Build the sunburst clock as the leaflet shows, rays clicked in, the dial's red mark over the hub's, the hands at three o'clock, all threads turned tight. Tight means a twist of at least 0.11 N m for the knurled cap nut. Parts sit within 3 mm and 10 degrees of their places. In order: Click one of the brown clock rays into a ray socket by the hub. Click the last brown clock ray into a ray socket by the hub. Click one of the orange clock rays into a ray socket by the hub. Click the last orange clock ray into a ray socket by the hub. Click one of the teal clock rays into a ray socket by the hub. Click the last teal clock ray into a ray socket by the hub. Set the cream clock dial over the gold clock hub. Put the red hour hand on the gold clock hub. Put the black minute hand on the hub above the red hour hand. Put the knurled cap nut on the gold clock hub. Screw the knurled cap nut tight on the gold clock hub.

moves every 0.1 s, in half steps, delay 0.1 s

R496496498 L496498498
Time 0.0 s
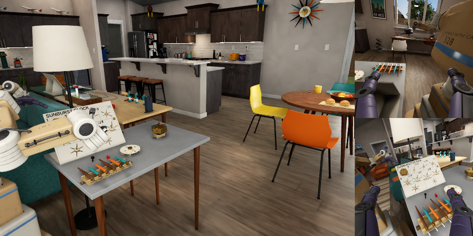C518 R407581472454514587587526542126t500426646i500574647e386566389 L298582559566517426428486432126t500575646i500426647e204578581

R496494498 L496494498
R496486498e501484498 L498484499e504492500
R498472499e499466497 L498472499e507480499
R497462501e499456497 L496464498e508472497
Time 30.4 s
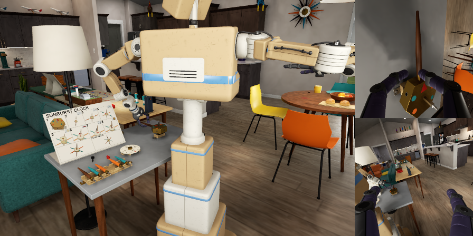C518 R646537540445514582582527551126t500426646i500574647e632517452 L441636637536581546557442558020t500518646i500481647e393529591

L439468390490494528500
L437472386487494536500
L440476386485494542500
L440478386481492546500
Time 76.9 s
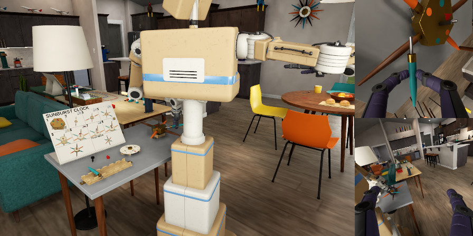C518 R646537540445514582582527551126t500426646i500574647e632517452 L499635629488583554475445580008t500510644i500486646e442569599

L529522602513496516500
L500538574509498507500
L479540542506498502500
L473528512
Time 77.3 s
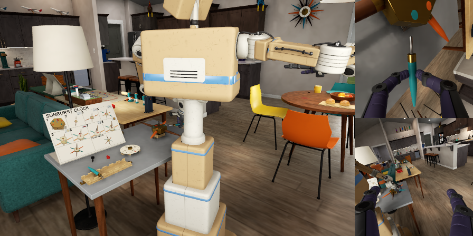C518 R646537541445514582582527551126t500426646i500574647e632517452 L500642643482579559478438576008t500510644i500486646e454563610

L480516497500500500500
hold
L497500498
hold
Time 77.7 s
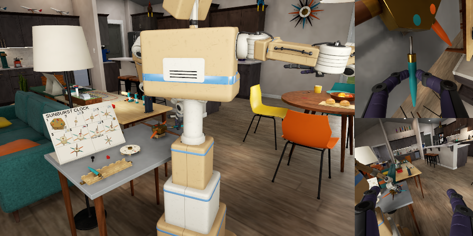C518 R646537540445514582582527551126t500426646i500574647e632517452 L498644643482579559478438576008t500510644i500486646e454562611

hold
hold
Lt500467478i500551456
L497498498
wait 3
L493496499501502498500
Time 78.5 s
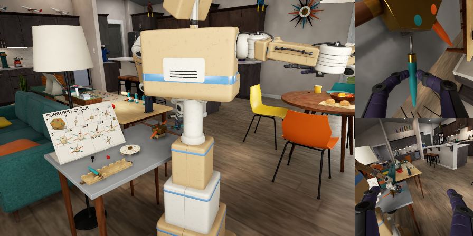C518 R646537540445514582582527551126t500426646i500574647e632517452 L498644643482579559478439576008t500510644i500486646e454562611

L490494500
L488496499
L485498496
L482498494
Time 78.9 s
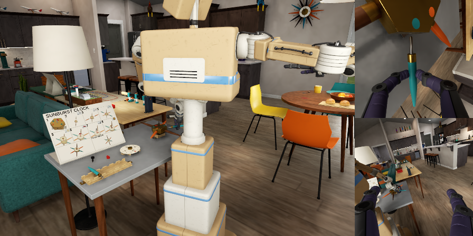C518 R646537540445514582582527551126t500426646i500574647e632517452 L496644643483579559478438576008t500510644i500486646e451561612

L479498494
L478498493
L478498493
L478498495
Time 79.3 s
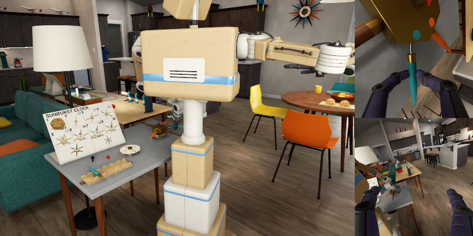C518 R646537540445514582582527551126t500426646i500574647e632517452 L491644641483579559478438576008t500510644i500486646e448561612

L479498494
L479498494
L481498495
L481498495
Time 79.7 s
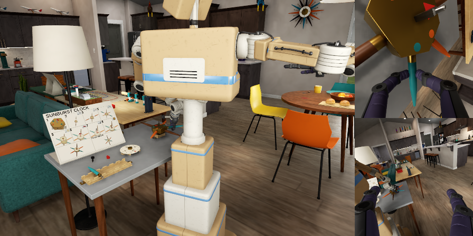C518 R646537540445514582582527551126t500426646i500574647e632517452 L488644640484579559478438576008t500510644i500486646e445560612

L478500495
L478500495
L477498494
hold
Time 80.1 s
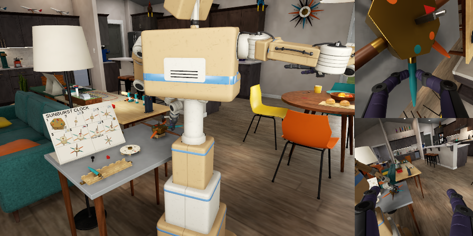C518 R647537540445514582582527551126t500426646i500574647e632517452 L487644639484579559478439576006t500510644i500487645e443559613

L484502500t500466476i500549460
L493508509t500472481i500545464
L500508513t500472480i500546463
L504508514
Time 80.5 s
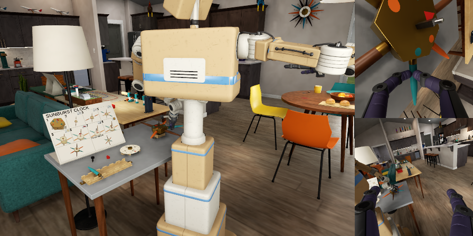C518 R646537540445514582582527551126t500426646i500574647e632518452 L487643639483579559478438576000t500506642i500489644e443560612

L509506515t500471479i500547461
hold
hold
hold
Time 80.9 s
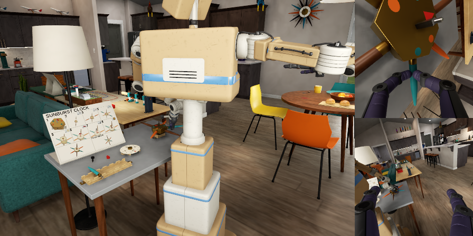C518 R646536540445514582582526551126t500426646i500574647e632517453 L487643639482579559478438576001t500506642i500489644e444561611

Lt500474482i500544466
L506508515500500497500t500488494i500527485
Lt500507502i500502499
Lt500514504i500492502
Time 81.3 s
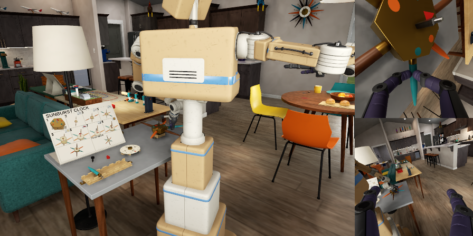C518 R646537540445514582582526551126t500426646i500574647e632517453 L487643639483579559478439576001t500507642i500489644e444560612

L504506514t500516505i500490503
L499502507t500513504i500490503
L502488494t500504501i500494501
L503476480t500499500i500499500
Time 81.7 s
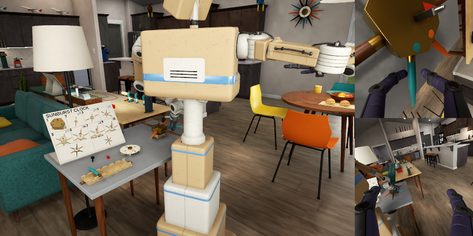C518 R646537541445514582582527551126t500426646i500574647e632517452 L489643640483579559478439576028t500523647i500478647e445560612

L495460461500502500500t500497499i500502500
L481450447499502502500
L448450436493504505500
L414460432489508507500
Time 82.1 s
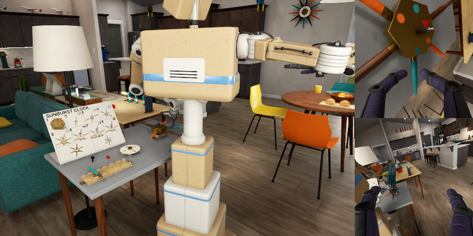C518 R646537540445514582582527551126t500426646i500574647e632517452 L484634629483580557480441578024t500520646i500480647e434565601

L392472433484514510500
L386484438479518511500
L384494444474520513500
L386498448474522513500
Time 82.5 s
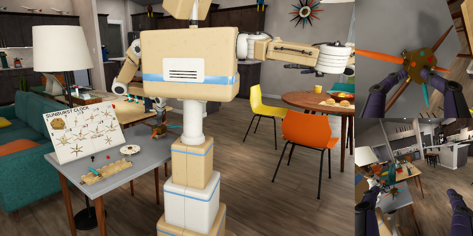C518 R646537540445514582582527551126t500426646i500574647e632517452 L457630614483588544497455589024t500520646i500480647e410557590

L417500463481516511500
L449502478488510506500e475456519
L461504482489508504500e488454547
L462502483490508503500e500442558
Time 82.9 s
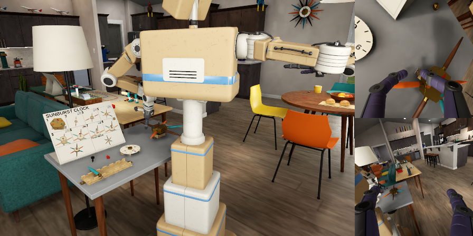C518 R646537540445514582582527551126t500426646i500574647e632517452 L447630609483591538506462592023t500520646i500480647e403545595

L458502482489506504500e498442557
L455504480489506504500e493442538
L446504468486510504500e479440511
L432504457483514505500
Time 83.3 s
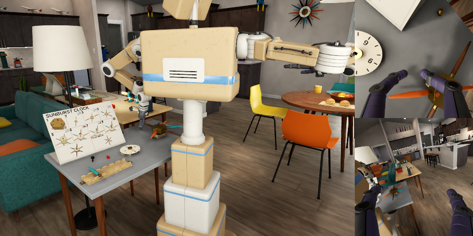C518 R646537541445514582582527551126t500426646i500574647e632517452 L436631603482594530515472595023t500520646i500480647e401532603

L423502449481516505500
L420504434478520505500
L416504416475524506500
L422504405473524505500
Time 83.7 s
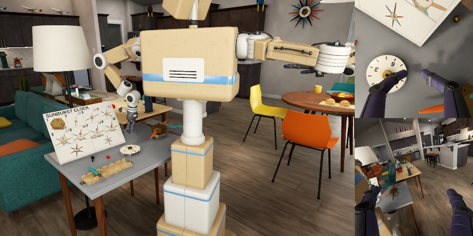C518 R646537540445514582582527551126t500426646i500574647e632517452 L420632590481596519528487595023t500520646i500480647e393523596

L430506399472524503500
L441506390470526502500
L452506383472526501500
L464506377472526500500e498524480
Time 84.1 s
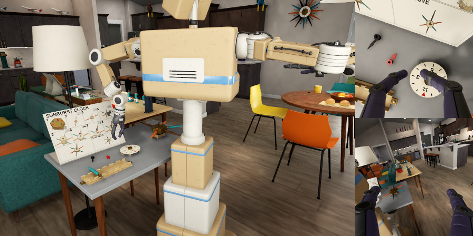C518 R646537540445514582582527551126t500426646i500574647e632517452 L408634566482598502546507589023t500520646i500480647e391522592

L474504378472526500500e500534477
L482504374473524499500e501542473
L486506372476522499500
L487506375481516498500
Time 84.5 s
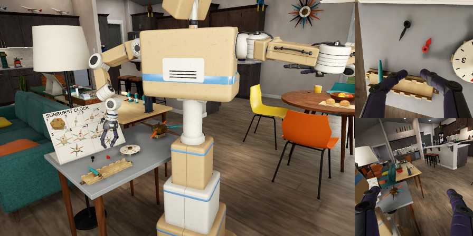C518 R646537540445514582582527551126t500426646i500574647e632517452 L403636534481597484563524574023t500520646i500480647e391531586

L487508375487512497500e508560445
L488508389491506498500
L491508409
L492508435
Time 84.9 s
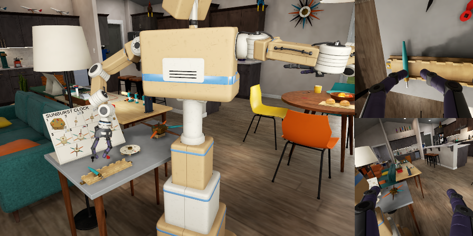C518 R646537540445514582582526551126t500426646i500574647e632517452 L400638511482596480566527570023t500520646i500480647e394543573

L494510462
L497506485
hold
L499498502
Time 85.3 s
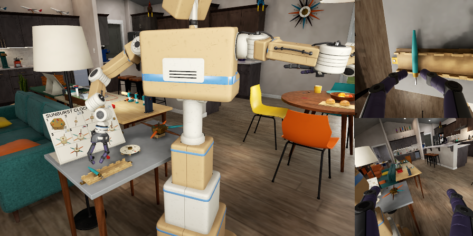C518 R646537540445514582582526551126t500426646i500574647e632517452 L400639508481596480566527570023t500520646i500480647e395546569

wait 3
L499500504
L501500506
hold
L500498503
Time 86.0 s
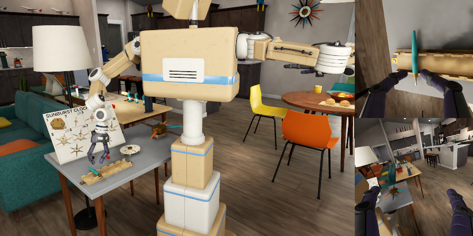C518 R646537540445514582582526551126t500426646i500574647e632517452 L400640508481596480565527570023t500520646i500480647e395546569

L500498503
hold
L499500502
L497506500
L497516498
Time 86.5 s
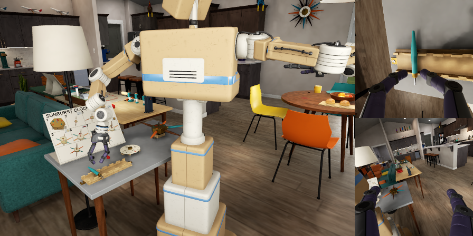C518 R646537540445514582582526551126t500426646i500574647e632517452 L400641508481596480566527570023t500520646i500480647e395546569

L495530496
L492538494
L491542493
L492538494
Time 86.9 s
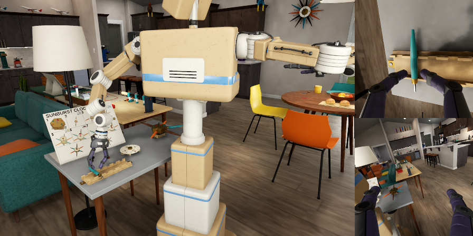C518 R646537540445514582582526551126t500426646i500574647e632517452 L398648507481596480566527570023t500520646i500480647e398550567

L494530495
L497516498
hold
L499500502
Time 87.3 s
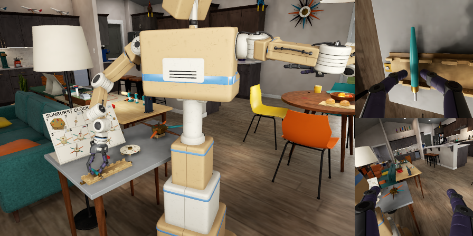C518 R646537540445514582582526551126t500426646i500574647e632517452 L397653506481596480566527570023t500520646i500480647e399553565

hold
hold
Lt500495500i500506500
hold
L500498503500502500500t500495500i500506499
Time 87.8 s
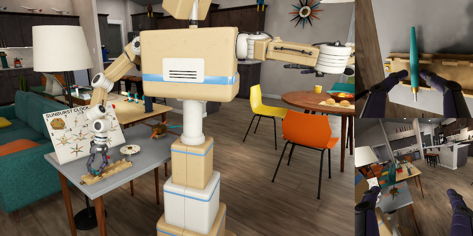C518 R646537540445514582582526551126t500426646i500574647e632517452 L397653506481596480566527570015t500517646i500485647e399553565

Lt500499500i500506499
Lt500501500i500506500
Lt500489495i500516493
Lt500473486i500535478
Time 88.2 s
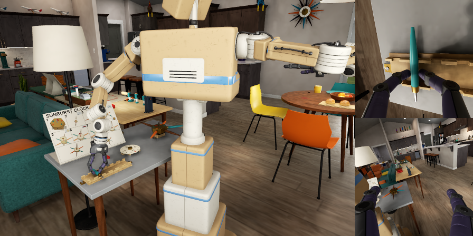C518 R646537540445514582582526551126t500426646i500574647e632517452 L397653506481596480566527570012t500516646i500488647e399553565

Lt500461474i500548459
L502496501t500461474i500548458
L502486504
L506472515i500549458
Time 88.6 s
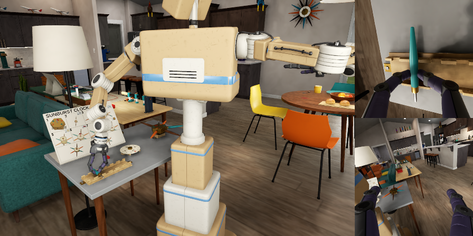C518 R646537540445514582582526551126t500426646i500574647e632517452 L398652506481596480566527570008t500513645i500489646e399552566

L514460537502498501500
L523456561505492504500i500549457
L531462590509486507500
L534474608514478511500
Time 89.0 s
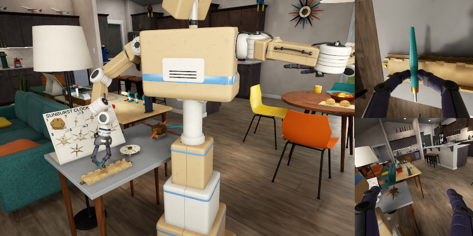C518 R646537540445514582582526551126t500426646i500574647e632517452 L403643518479596483561527574008t500513645i500489646e395545574

L537484618519472515500
L538492619522468517500
L537496618523466516500
L535496617526466515500
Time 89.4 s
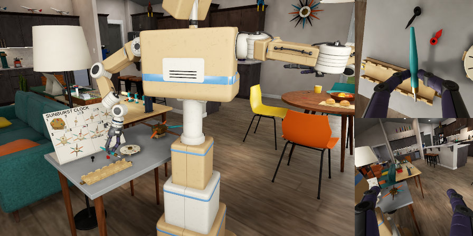C518 R646537540445514582582526551126t500426646i500574647e632517452 L412641547470595493536518592008t500513645i500489646e394539583

L535496614533468510500
L535496614539470505500
L534498608541470497500e514510521
L531498609543472488500e519516525
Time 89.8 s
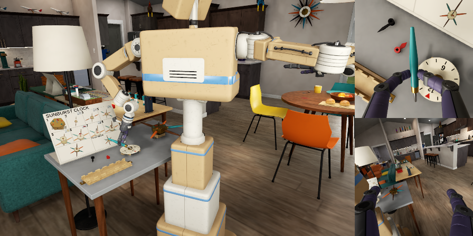C518 R646537540445514582582527551126t500426646i500574647e632517452 L419640572468594512512491599008t500514645i500489646e396539588

L527498611542474479500
L528498614543474475500
L529500612539474473500
L530500613537474473500
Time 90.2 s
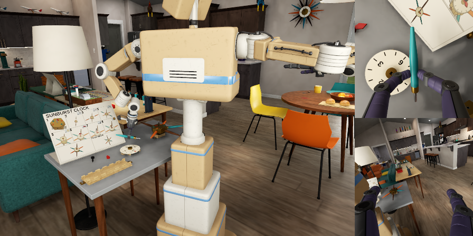C518 R646537540445514582582527551126t500426646i500574647e632517452 L426640594479592532491465593008t500513645i500489646e397539591

L531502616533480478500
L532506612525486484500
L530510595515492491500
L525514575507496495500
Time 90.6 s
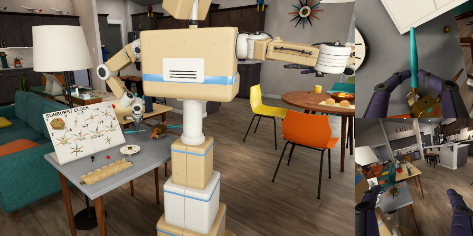C518 R646537540445514582582527551126t500426646i500574647e632517452 L434642620485587547475450583008t500513645i500489646e400540595

L516516548
L507514523
L502506507
hold
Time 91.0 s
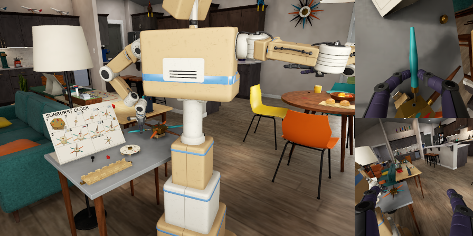C518 R646537540445514582582527551126t500426646i500574647e632517452 L435644625485587548474450583008t500513645i500489646e401541597

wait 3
L500500497
L498500496
hold
L498498499
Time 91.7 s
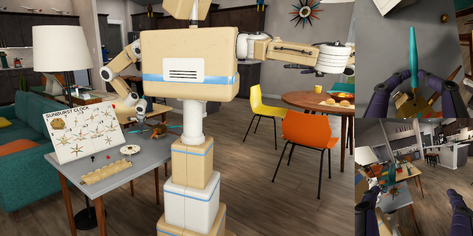C518 R646537540445514582582527551126t500426646i500574647e632517452 L435644624486587547474450583008t500513645i500489646e401541596

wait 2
L501498498
L504498498502502501500
L507498501
L510496503
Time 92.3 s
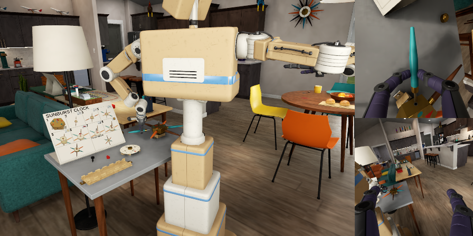C518 R646537540445514582582527551126t500426646i500574647e632517452 L437644624486586548475450583008t500513645i500489646e402542597

L513496506
L516498505
L519500505
L521498506
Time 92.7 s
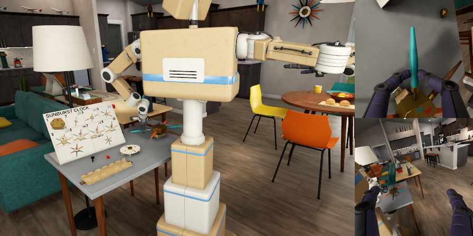C518 R646537540445514582582527551126t500426646i500574647e632517452 L441644626485586548475450583008t500513645i500489646e403544597

L518498506
L519498505
L519498505
L516498505e510504510
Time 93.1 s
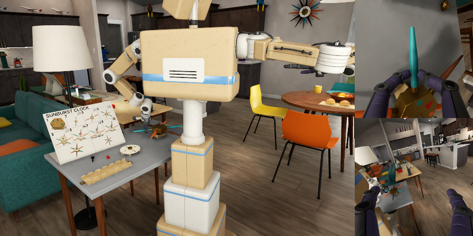C518 R646537540445514582582527551126t500426646i500574647e632517452 L445644627485586548475450583008t500513645i500489646e405546598

L513498506
L518498504
L519498505
L521496506
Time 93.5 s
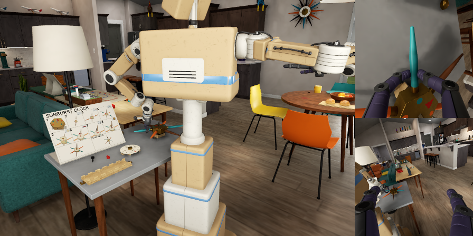C518 R645536540445514582582526551126t500426646i500574647e632517452 L445644627484586548476449583008t500513645i500489646e406546599

hold
hold
L513498503
L504498501
